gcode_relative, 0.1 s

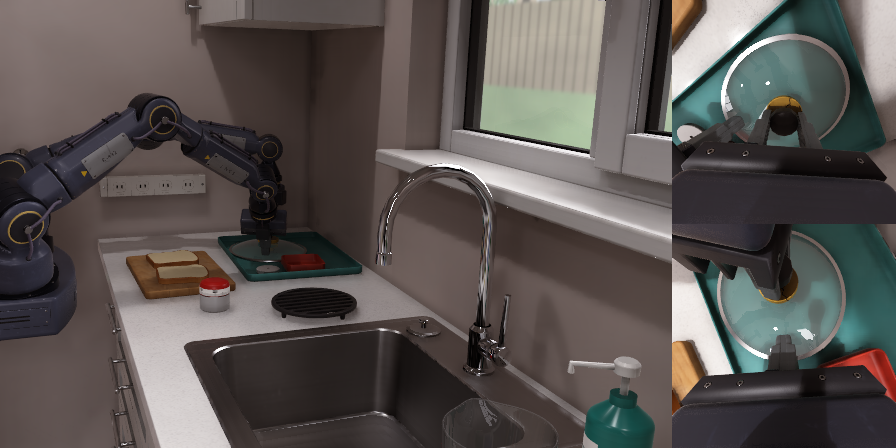R 645 44 31, 20 47 -86, 92 -39 0, 0. L 676 123 58, 0 0 -100, 67 75 0, 36. Base. Camera 99 -1709 521, 38 90 -22, 92 -38 3

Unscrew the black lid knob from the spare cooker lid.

T1 G91 G1 X0.0 Y0.0 Z0.0 A0.0 B0.0 C0.0 S0.4
T2 G91 G1 X0.1 Y-0.1 Z-0.6 A0.0 B0.0 C11.9 S0.4
